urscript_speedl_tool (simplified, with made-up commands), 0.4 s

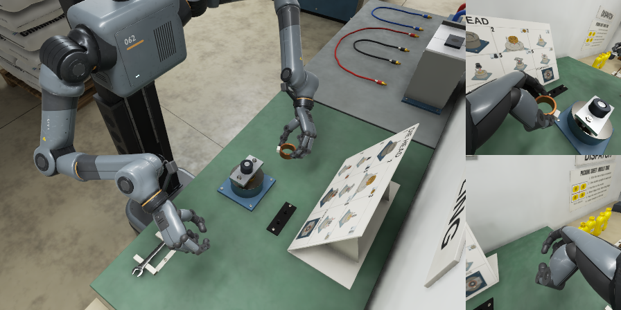R -83 735 373, 71 70 7, 11 -1 -99, 9, tips 17 28 108, 26 64 109, 6 44 75, -13 40 66. L 159 794 710, -55 74 -39, -56 2 83, 43, tips 17 -18 123, 26 -77 125, 6 -78 124, -14 -43 56. Base. Camera 918, -2 76 65, 100 3 0

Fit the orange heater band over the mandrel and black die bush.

right: speedl(in_tool([0.000, 0.000, 0.000, 0.00, 0.00, 0.00]), a=5)
right: rq_move(232)
right: set_thumb([0.000, 0.000, 0.000])
right: set_index([0.000, 0.000, 0.000])
right: set_middle([0.000, 0.000, 0.000])
right: set_ring([0.000, 0.000, 0.000])
left: speedl(in_tool([0.225, 0.029, 0.051, -0.24, 0.00, 0.28]), a=5)
left: rq_move(181)
left: set_thumb([0.000, 0.000, 0.000])
left: set_index([0.000, 0.000, 0.000])
left: set_middle([0.000, 0.000, 0.000])
left: set_ring([0.000, 0.000, 0.000])
set_base([0.000, 0.000, 0.000])
